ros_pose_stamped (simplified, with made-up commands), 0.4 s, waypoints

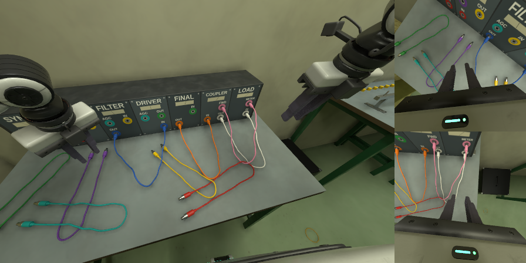R 429 -344 216, 29 0 -96, 0 -100 0, 30. L 432 292 130, 19 24 -95, 79 -62 1, 30. Base. Head -8 45. Camera 151 -11 468, 70 -9 -71, -13 -99 0
right_pose: {position: {x: 0.4286, y: -0.3436, z: 0.2157}, orientation: {x: 0.989, y: 0.002, z: 0.148, w: 0.001}}
right_gripper: {position: 0.0300}
left_pose: {position: {x: 0.4319, y: 0.2916, z: 0.1303}, orientation: {x: -0.888, y: -0.433, z: -0.139, w: 0.065}}
left_gripper: {position: 0.0300}
base: {forward: 0.0000, left: 0.0000, turn_left: 0.000}
head: {pan: -0.135, tilt: 0.787}

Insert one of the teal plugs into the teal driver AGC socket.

right_pose: {position: {x: 0.4284, y: -0.3434, z: 0.2159}, orientation: {x: 0.989, y: 0.002, z: 0.148, w: 0.001}}
left_pose: {position: {x: 0.3675, y: 0.4152, z: 0.1111}, orientation: {x: -0.806, y: -0.574, z: -0.121, w: 0.085}}
